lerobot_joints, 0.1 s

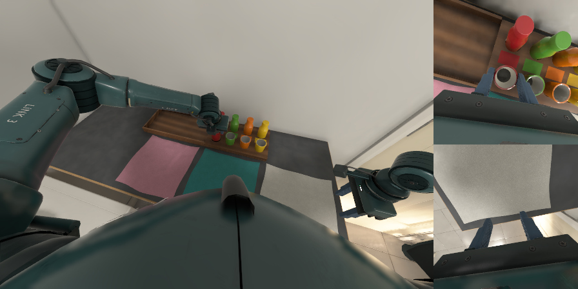R joints 34 93 -59 134 72 -71 -34, 274 -360 76, 1 -2 -100, 98 -19 2, 56. L joints 89 21 -111 93 -119 60 -102, 539 55 75, 43 -5 -90, -11 -99 1, 44. Torso joints 503. Base. Head 6 52. Camera 104 8 529, 62 6 -78, 10 -99 0
{"right_j1.pos": 34.4, "right_j2.pos": 93.3, "right_j3.pos": -59.4, "right_j4.pos": 134.4, "right_j5.pos": 72.4, "right_j6.pos": -70.8, "right_j7.pos": -33.6, "right_grip.pos": 51, "left_j1.pos": 89.4, "left_j2.pos": 21.5, "left_j3.pos": -111.2, "left_j4.pos": 93.1, "left_j5.pos": -118.7, "left_j6.pos": 60.1, "left_j7.pos": -102.1, "left_grip.pos": 40, "t1.pos": 503.0, "forward.pos": 0.0, "left.pos": 0.0, "turn_left.pos": 0.0, "pan.pos": 5.8, "tilt.pos": 51.6}

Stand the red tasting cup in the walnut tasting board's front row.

{"right_j1.pos": 34.4, "right_j2.pos": 93.3, "right_j3.pos": -59.4, "right_j4.pos": 134.4, "right_j5.pos": 72.4, "right_j6.pos": -70.8, "right_j7.pos": -33.6, "right_grip.pos": 51, "left_j1.pos": 88.8, "left_j2.pos": 21.3, "left_j3.pos": -111.5, "left_j4.pos": 92.7, "left_j5.pos": -119.2, "left_j6.pos": 59.7, "left_j7.pos": -102.0, "left_grip.pos": 39, "t1.pos": 503.1, "forward.pos": 0.0, "left.pos": 0.0, "turn_left.pos": 0.0, "pan.pos": 5.8, "tilt.pos": 51.6}
